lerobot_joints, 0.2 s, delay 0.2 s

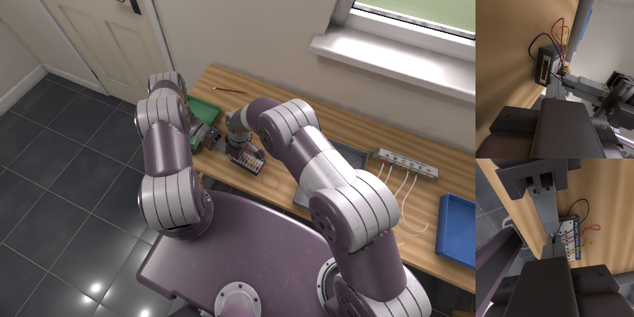R joints -52 55 28 63 0 34 -30, 348 187 64, 0 0 -100, 99 -13 0, 5. L joints 36 80 25 62 -137 -81 103, 351 216 43, -14 -94 -31, 0 -32 95, 0. Torso joints 790. Camera -4 27 844, 39 18 -90, 42 -91 0
{"right_j1.pos": -52.4, "right_j2.pos": 54.6, "right_j3.pos": 28.0, "right_j4.pos": 63.3, "right_j5.pos": 0.0, "right_j6.pos": 34.1, "right_j7.pos": -30.2, "right_grip.pos": 5, "left_j1.pos": 36.3, "left_j2.pos": 79.8, "left_j3.pos": 24.6, "left_j4.pos": 61.9, "left_j5.pos": -137.0, "left_j6.pos": -81.5, "left_j7.pos": 102.6, "left_grip.pos": 0, "t1.pos": 790.0}

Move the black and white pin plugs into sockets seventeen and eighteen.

{"right_j1.pos": -52.3, "right_j2.pos": 57.0, "right_j3.pos": 27.7, "right_j4.pos": 61.7, "right_j5.pos": 0.0, "right_j6.pos": 33.5, "right_j7.pos": -30.4, "right_grip.pos": 0, "left_j1.pos": 36.0, "left_j2.pos": 80.0, "left_j3.pos": 24.7, "left_j4.pos": 61.8, "left_j5.pos": -137.1, "left_j6.pos": -79.8, "left_j7.pos": 103.4, "left_grip.pos": 0, "t1.pos": 788.8}
